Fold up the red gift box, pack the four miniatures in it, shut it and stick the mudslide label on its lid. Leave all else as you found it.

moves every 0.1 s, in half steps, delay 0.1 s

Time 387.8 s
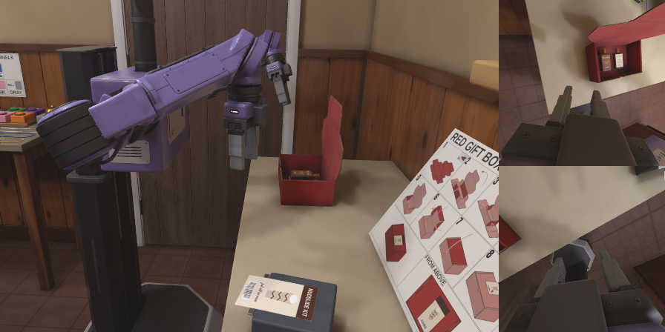C520 R498569442501600500461500408062e434542395 L531563579525587458464468412034e465550657

hold
hold
B501500505
B504500517
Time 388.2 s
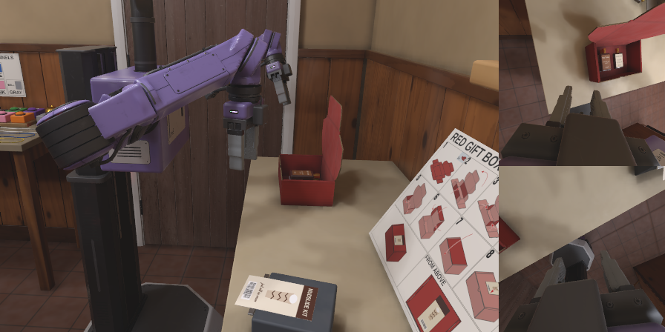C520 R498569442500600500461500408062e434542396 L531563579525587458465468412034e465550658

L500500502 B508500535
R504500503 B512501552
B514501563
R503500505 L501502504500498500500 B515501567
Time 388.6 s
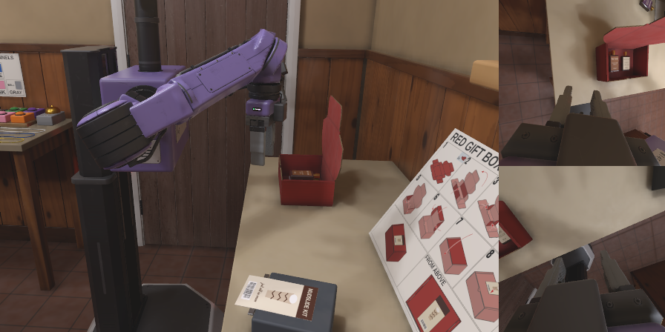C520 R511569452501600500472500404062e448542397 L528563591529587461474468409034e456550661

B515501565
B513501557
B510501544
B506500525
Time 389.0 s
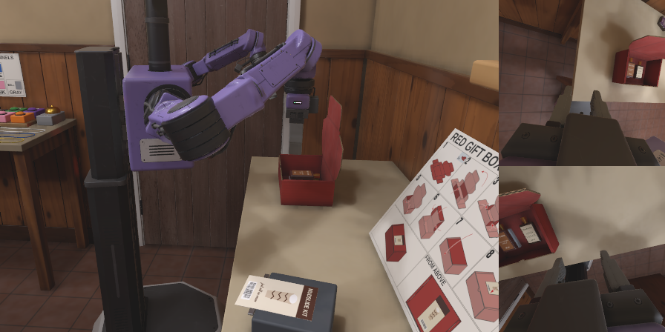C520 R529569470500600500489500401062e478541406 L522563611536587467491468406034e437550667

L498498498
R497500495 L499498496500502500500
hold
hold
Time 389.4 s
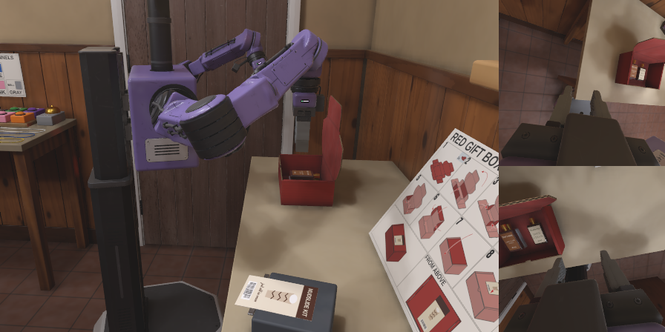C520 R531569473501600500492500400062e485541409 L520563613537587468494468405034e433550667

L502500500
hold
hold
hold
